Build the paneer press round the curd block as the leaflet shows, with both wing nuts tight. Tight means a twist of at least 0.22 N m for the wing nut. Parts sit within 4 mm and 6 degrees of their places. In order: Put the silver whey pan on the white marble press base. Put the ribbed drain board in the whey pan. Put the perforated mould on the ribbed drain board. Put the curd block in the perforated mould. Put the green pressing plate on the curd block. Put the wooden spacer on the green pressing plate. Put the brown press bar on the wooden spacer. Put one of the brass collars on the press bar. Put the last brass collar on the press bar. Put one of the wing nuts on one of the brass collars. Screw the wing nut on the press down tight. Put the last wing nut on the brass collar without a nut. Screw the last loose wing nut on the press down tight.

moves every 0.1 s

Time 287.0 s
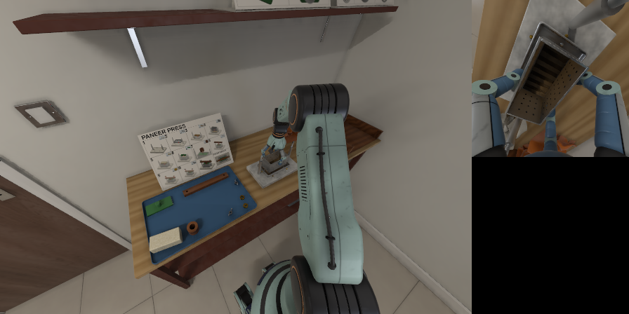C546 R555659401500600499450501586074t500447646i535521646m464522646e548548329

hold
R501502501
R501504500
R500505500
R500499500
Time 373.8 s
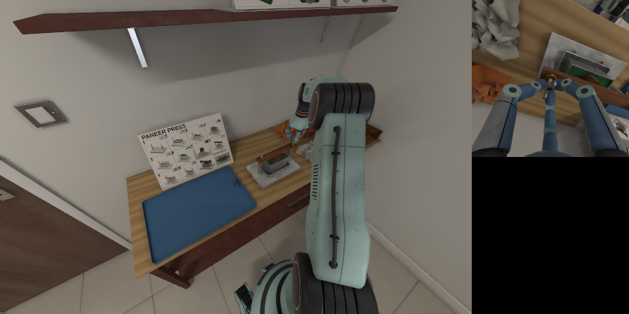C546 R580635411502600504403503476012t500484647i512506647m489506647e559546328

R501500501501554502500
R500500501501555502500
R500500501501554502500
R501500501501554502500
R501501501501555503500
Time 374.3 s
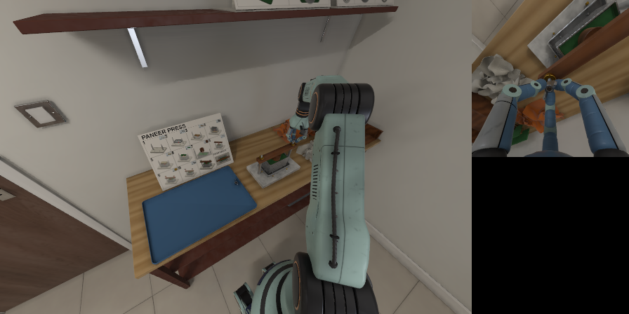C546 R580635412502600504429498571012t500484647i512506647m489506647e559547328

R501501501501552502500
R501500501501532501500
hold
hold
hold
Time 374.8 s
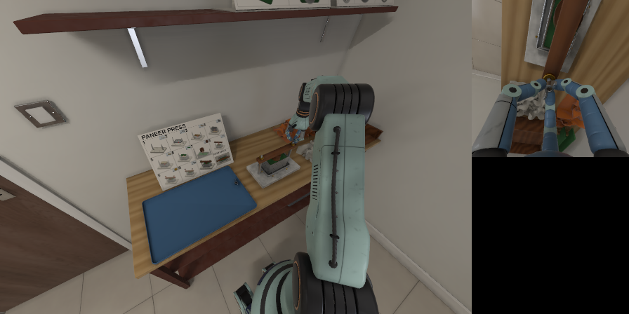C546 R581635412502600505472496596012t500484647i512506647m489506647e559547328

R499501500500488500500
R499501500499467499500
R499502500499453498500
R499502500499448498500
R499501500499448498500t500511494i492493495m509491494
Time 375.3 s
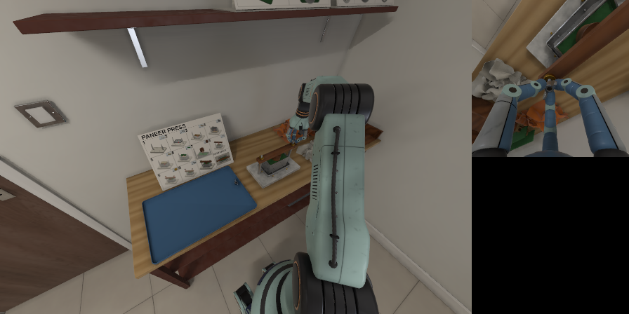C546 R580636412502600504421499561012t500484647i512506647m489506647e559547328

R499500500499448498500
R499501499499448498500
R500501499499447498500
R500501499500453498500
R500501500500472499500
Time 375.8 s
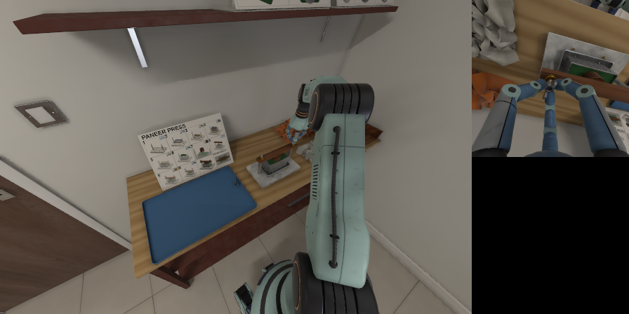C546 R580636411502600505405503469012t500484647i512506647m489505646e559547328

R500500500500491500500
hold
hold
R500496500
R500493500500501500500
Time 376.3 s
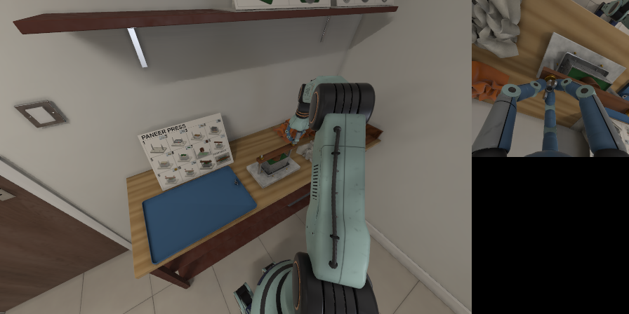C546 R580636411501600505408503462012t500484647i512506647m489505647e559546328

R500494500
R500498500500501500500
hold
hold
hold
R500500500499500500500
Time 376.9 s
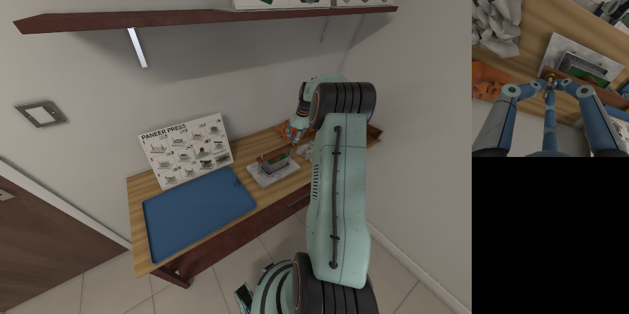C546 R580634411501600505407503463012t500484647i512506647m489505647e559546327

R501500500497499501500
R501501500497499502500
R501504501
R500505501
R499505500
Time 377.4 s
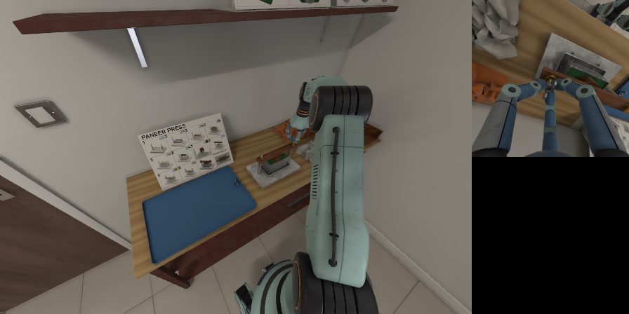C546 R580636411500600501407500462012t500484647i512506647m489505646e560548329

R500506500
R500506500
R500505500
R500505500m508492495
R500506501500513500500
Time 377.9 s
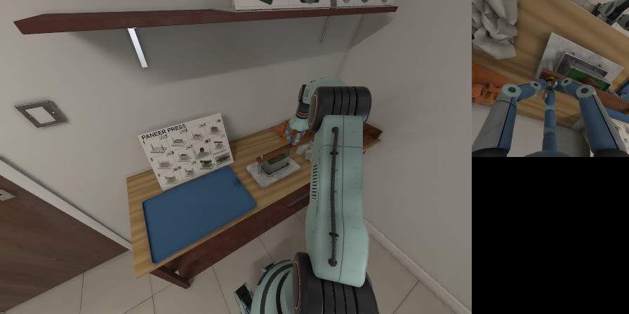C546 R580638411500600502407501462011t500484646i512506647m489505646e560549330

R500500501500500500500
hold
hold
hold
hold
hold
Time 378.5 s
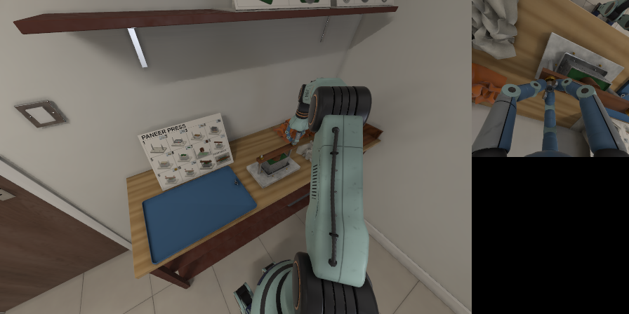C546 R580637411500600502407500462012t500484646i512507647m489505646e560549330

R501501501500523500500t500511496i492491495m508493495
R501501502500546500500
R501501502500555501500
R501501502500556501500
R502501501499555500500
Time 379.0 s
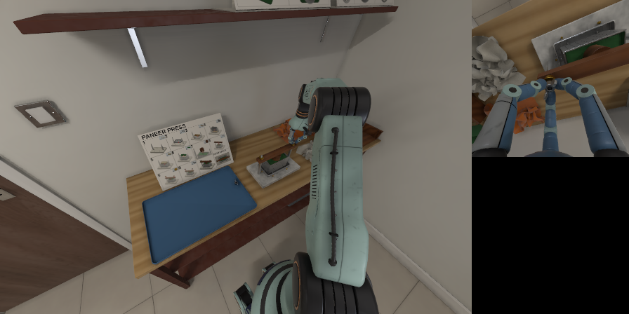C546 R580637412500600502411499545012t500484647i513505647m490506646e560549330

R502501501499552500500
R502501501500533500500t500511495i490493494m506491495
hold
hold
hold
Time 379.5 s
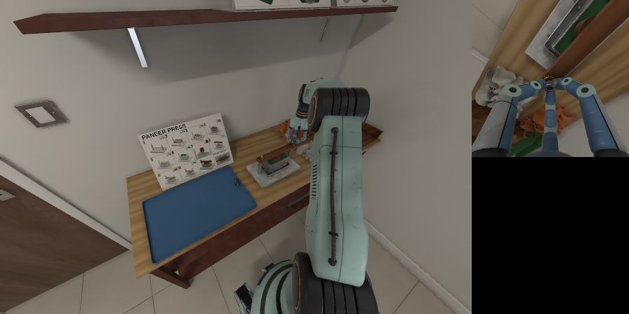C546 R581637412500600501435499576012t500484647i513506647m491506646e560550330

Rt500506497i494497497m503496498
Rt500500501i499500500m500501500
Rt500498500i502501500m498501500
Rt500496500i504502500m496502500
Rt500490499i509505499m488505500
Rt500479499i520513499m475513500
Rt500473500i527517499m470516500
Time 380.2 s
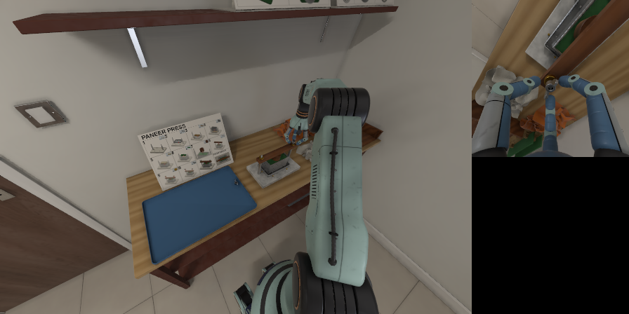C546 R581638412500600501435499576034t500473647i522511647m480511646e560550330

Rt500466500i531519500m467519500
Rt500474500i523514500m476514500
Rt500484499
hold
hold
hold
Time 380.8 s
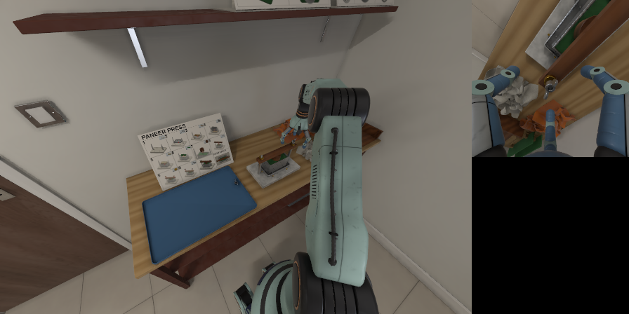C546 R581638412500600501435499576108t500438646i554531647m447531647e560550330

hold
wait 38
R488499493500497501500
R478498485500494501500
R479497479500492500500
R486497476500492500500
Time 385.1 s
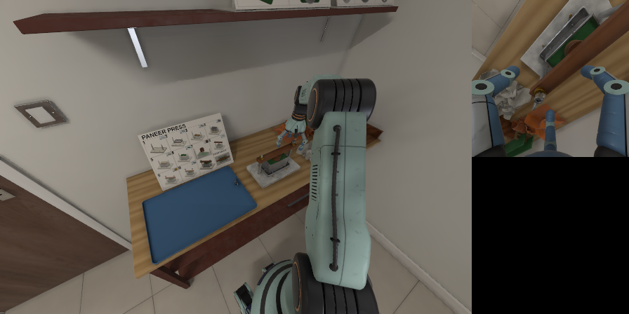C546 R573637405500600502428499570108t500438646i554531647m446531647e557544326

R503498482500492500500
R520500490499492500500
R528501491499492500500
R528501486500492500500
R518500478500492500500
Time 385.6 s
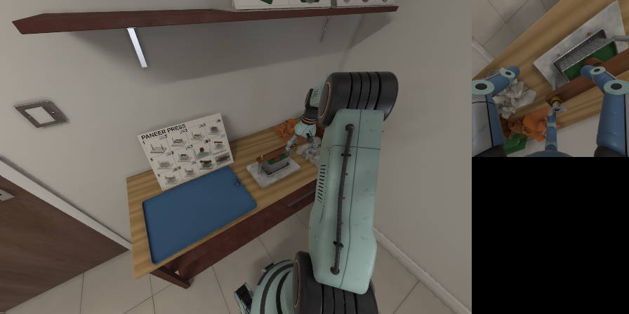C546 R584637397499600502418499558110t500438646i554531647m445535646e560539321

R507500473500493500500m500496500
R493500477500493500500
R482500485499492500500m505495501
R479499500499492500500m507497501
R482499514500492500500m507499501
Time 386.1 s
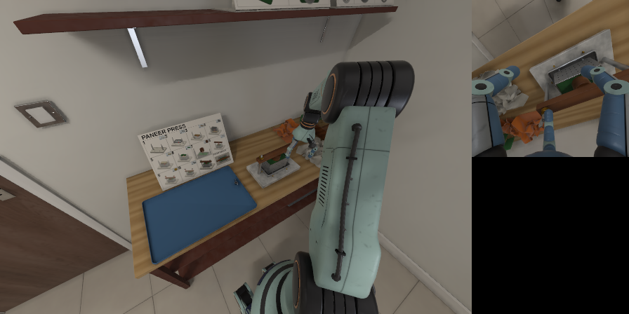C546 R578637391499600501411499545106t500438646i554531647m447527647e557534316

R493500524500492500500
R506501527500492500500m501504500
R519501521500492500500m498504500
R528501512500492500500m495504499
R530501498500492500500m493502499
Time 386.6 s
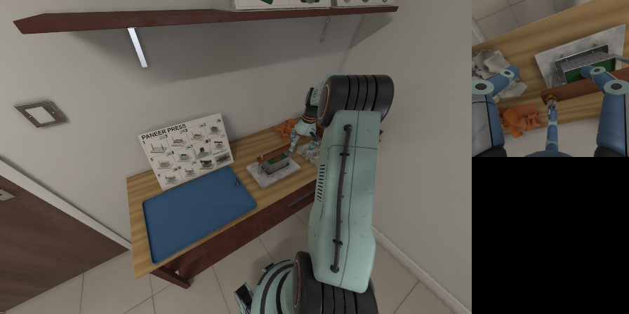C546 R585637400499600501405499531107t500438646i554531647m451535647e560541323

R526501485500492500500m494500499
R514500476500493500500
R501500474500493499500m502494501
R487500481500492499500m505492502
R478500492500492500500m508494502
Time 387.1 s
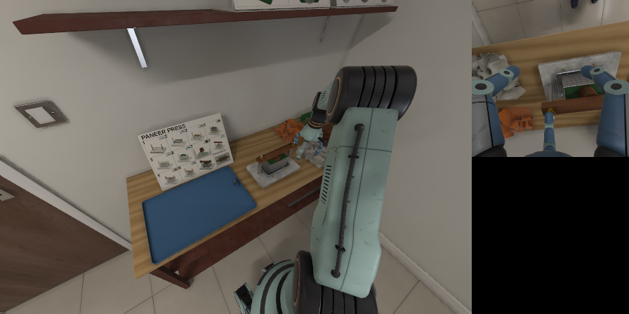C546 R588637391500600502402499518111t500438646i554531647m440531646e561536317

R479500507500492500500m508497501
R485500521500492500500m505500501
R499500527499492500500m502502500
R512501527500491500500m499504500
R524501518500492500500m496504500
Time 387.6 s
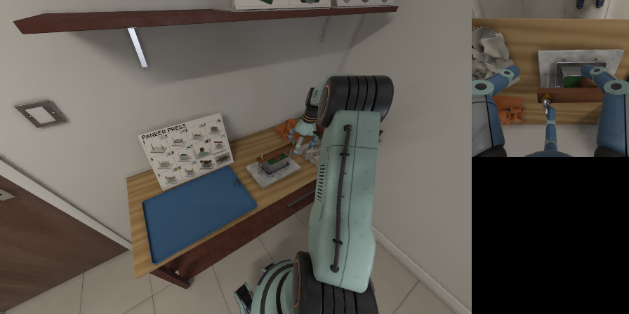C546 R585637401499600501400499502104t500438646i554531647m453529647e561541323

R530501506500492500500m494503499
R528501492501493500500m494500499
R520500481501493500500
R506500476500493500500m501494501
R493500477500493499500m505493501
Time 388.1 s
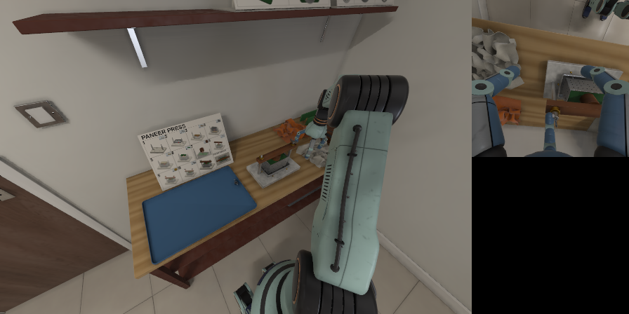C546 R595637395499600502401499486112t500438646i554531647m440532645e565541321

R482500488500492499500m508495502
R476500501499491500500m508498501
R481500515499491500500
R490501525500492500500m501503500
R505501528500492500500m498505500
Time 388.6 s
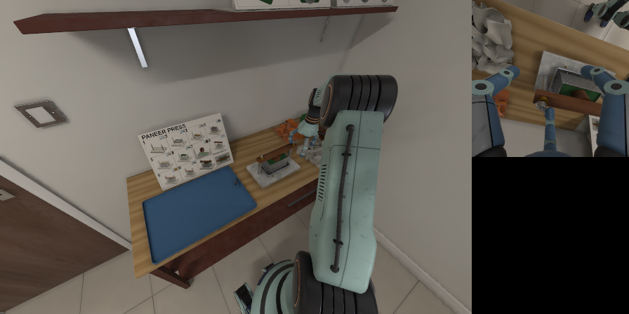C546 R587637401499600501404500471104t500438646i554531647m452528647e562541323

R517501526500492500500m496504500
R526500514500492500500m494503500
R529500500500493500500m494500500
R524500487501493500500m497497500
R513500478501493500500m501494500
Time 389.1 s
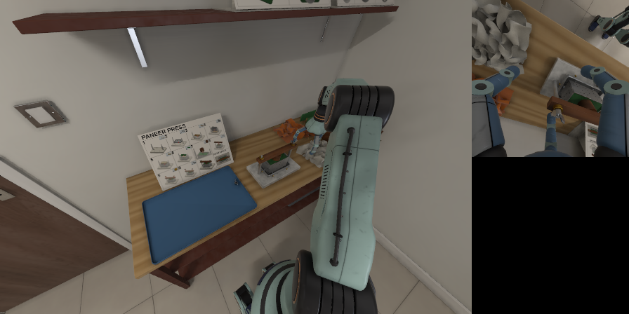C546 R598637404499600501409500458113t500438646i554531647m440537646e568547326

R498500477500493499500m505493501
R485500482500492499500m508496501
R478500495499491500500m508498501
R476500509499491500500
R484501522500492500500m501503500
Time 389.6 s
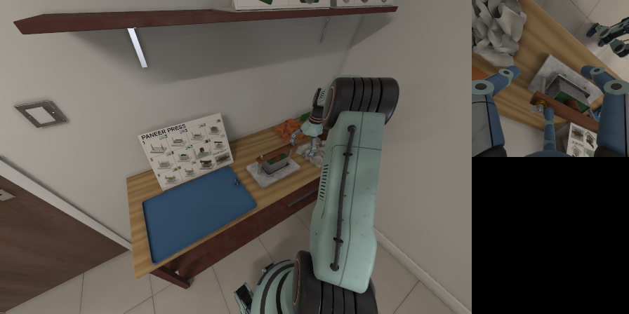C546 R590637401499600501418500443104t500438646i554531647m451527647e564542323

R496501530500492500500m498505499
R511500528500492500500m496504499
R520500523500492500500m494502499
R514500518501493500500m494500500
R503501515501493500500
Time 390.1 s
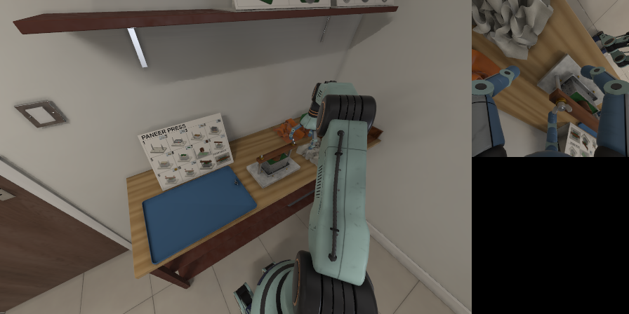C546 R595637413499600501426500433110t500438646i554531647m446536646e568555332

R488501510501493500500m500495501
R476502504500492500500m500496500
R472502496500492499500m501497500
R475503491500492499500m501499500
R481502489500492500500
